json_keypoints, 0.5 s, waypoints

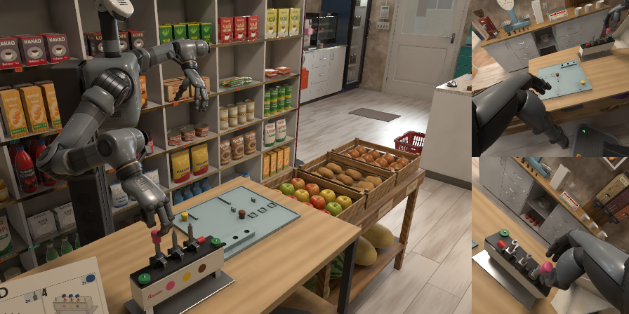R 201 -702 1092, 0 1 -100, 66 -75 0, 35, tips 17 21 124, 26 73 125, 6 73 125, -13 40 66. L 320 -35 1219, -37 -11 -92, -69 69 19, 96, tips 17 13 122, 29 -106 123, 6 -107 125, -18 -107 121. Base. Camera 262 -1512 1616, 16 90 -40, 99 -17 0
{"right": {"points": [200.9, -702.8, 1211.6, 182.8, -681.3, 1091.8, 219.4, -722.9, 1091.5], "thumb": [16.9, 20.8, 123.5], "index": [25.9, 72.8, 124.6], "middle": [5.6, 72.5, 124.6], "ring": [-13.1, 40.4, 65.5]}, "left": {"points": [363.9, -21.6, 1330.3, 279.8, 4.9, 1230.4, 360.3, -75.6, 1208.5], "thumb": [16.9, 12.6, 122.0], "index": [29.1, -106.0, 123.5], "middle": [5.6, -106.9, 124.6], "ring": [-18.0, -107.0, 121.0]}, "base": [0.0, 0.0, 0.000]}

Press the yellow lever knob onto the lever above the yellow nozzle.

{"right": {"points": [257.2, -643.9, 1216.5, 232.6, -628.4, 1096.7, 281.5, -657.6, 1096.4], "thumb": [16.9, 19.9, 123.6], "index": [25.5, 73.0, 124.6], "middle": [5.6, 73.3, 124.5], "ring": [-13.3, 40.4, 65.8]}, "left": {"points": [363.8, -21.0, 1330.2, 279.7, 5.4, 1230.3, 360.3, -75.2, 1208.5]}}
